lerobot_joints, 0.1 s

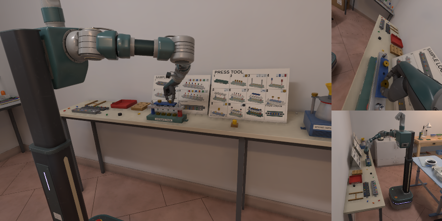R joints 75 62 -95 85 -62 50 117, 537 -253 128, -1 -1 -100, 34 94 -2, 10, tips 15 29 124, 16 63 125, 6 45 62, -10 43 55, -22 42 51. Torso joints 775. Base. Camera -549 -750 457, 85 42 -31, 42 -91 -8
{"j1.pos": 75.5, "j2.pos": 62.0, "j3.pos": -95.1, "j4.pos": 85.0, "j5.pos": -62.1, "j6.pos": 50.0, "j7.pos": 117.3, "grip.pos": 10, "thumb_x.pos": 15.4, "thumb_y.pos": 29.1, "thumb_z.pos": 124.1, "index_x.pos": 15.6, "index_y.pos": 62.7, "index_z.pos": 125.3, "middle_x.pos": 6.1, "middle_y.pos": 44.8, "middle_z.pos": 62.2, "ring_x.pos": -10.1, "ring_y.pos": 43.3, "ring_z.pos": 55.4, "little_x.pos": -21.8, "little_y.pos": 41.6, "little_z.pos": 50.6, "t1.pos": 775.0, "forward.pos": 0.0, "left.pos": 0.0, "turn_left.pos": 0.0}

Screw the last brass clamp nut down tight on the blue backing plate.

{"j1.pos": 82.8, "j2.pos": 65.4, "j3.pos": -106.2, "j4.pos": 93.6, "j5.pos": -72.6, "j6.pos": 35.0, "j7.pos": 143.1, "grip.pos": 0, "thumb_x.pos": 16.2, "thumb_y.pos": 44.5, "thumb_z.pos": 119.5, "index_x.pos": 17.8, "index_y.pos": 47.5, "index_z.pos": 120.3, "middle_x.pos": 6.1, "middle_y.pos": 44.8, "middle_z.pos": 62.2, "ring_x.pos": -10.4, "ring_y.pos": 42.8, "ring_z.pos": 55.5, "little_x.pos": -21.4, "little_y.pos": 41.6, "little_z.pos": 50.6, "t1.pos": 773.9, "forward.pos": 0.1, "left.pos": 0.0, "turn_left.pos": 0.0}
